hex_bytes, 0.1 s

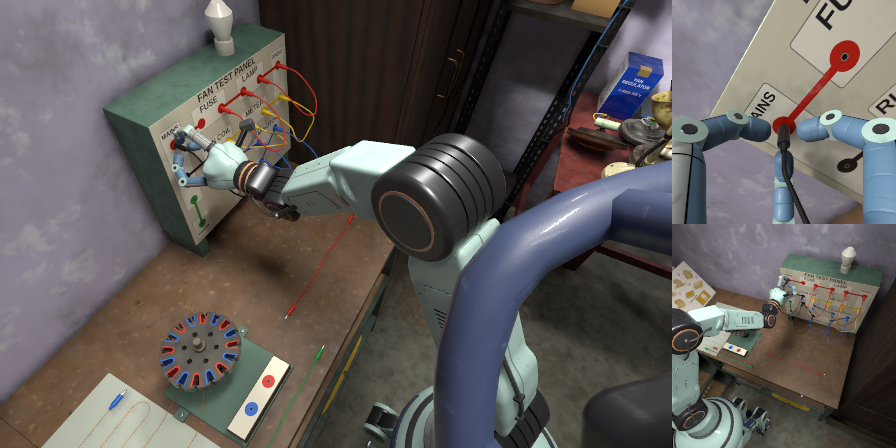R -282 487 584, -88 -1 47, 4 99 10, 26, tips 0 -21 133, 18 11 132, -18 10 133. Base. Camera 852, 4 77 63, 100 -5 0

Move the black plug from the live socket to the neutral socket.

800800800800800800DB480083A8097D47E27FE83E7E67FF800800800
